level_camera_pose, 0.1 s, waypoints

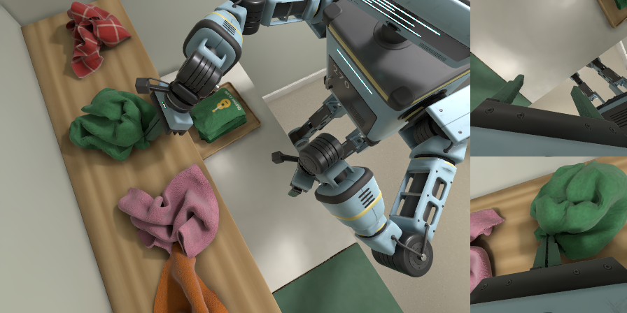R -203 585 273, -64 70 -31, -43 1 91, 2. L 189 743 207, 0 100 2, 42 -2 91, 94. Base. Camera 1044, 0 94 35, 100 0 0
R449646318436570469457501591002 L547686302500600502542498591094 B500500500

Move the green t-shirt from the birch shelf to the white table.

R449647318436571470458501591000 L547686302499600501542499591094
